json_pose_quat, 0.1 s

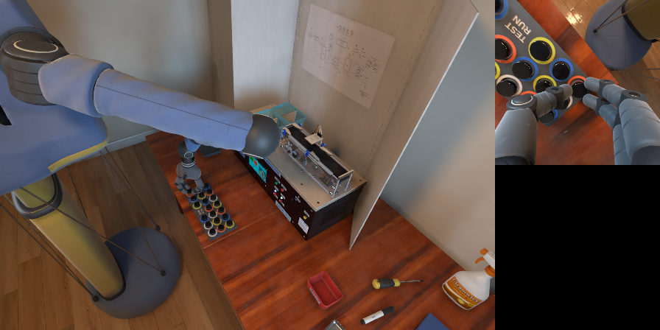R 396 -210 47, -7 7 -100, -60 79 9, 17, tips 0 -20 176, 15 20 178, -15 20 178. Base. Camera 91 -1060 1077, 43 56 -71, 80 -60 1
{"arm": {"position": [0.396, -0.210, 0.047], "rotation": [0.022, 0.319, -0.946, -0.042], "gripper": 0.017, "thumb": [0.000, -0.020, 0.176], "index": [0.015, 0.020, 0.178], "middle": [-0.015, 0.020, 0.178]}, "base": [0.000, 0.000, 0.000]}

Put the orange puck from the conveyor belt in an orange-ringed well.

{"arm": {"position": [0.396, -0.211, 0.041], "rotation": [0.021, 0.319, -0.947, -0.042], "gripper": 0.003, "thumb": [0.000, -0.013, 0.174], "index": [0.015, 0.015, 0.176], "middle": [-0.015, 0.015, 0.176]}, "base": [0.000, 0.000, -0.001]}
